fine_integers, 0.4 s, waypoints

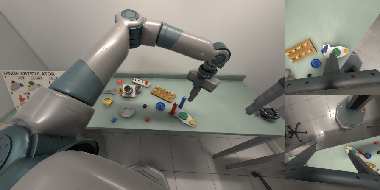R 439 -282 299, 0 0 -100, 0 100 0, 128. L 569 -66 144, 0 0 -100, -47 -88 0, 0. Base. Head 25 47. Camera 127 33 563, 62 29 -73, 43 -90 0
43950,-28225,29912,7,-31396,-18,12800,56891,-6574,14439,-30417,7682,-25,0,0,0,0,4416,8170

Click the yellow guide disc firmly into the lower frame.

43980,-28268,29861,8,-31400,-15,12800,51159,-11688,7269,-30423,7684,7,0,6,-19,-5,4412,8169
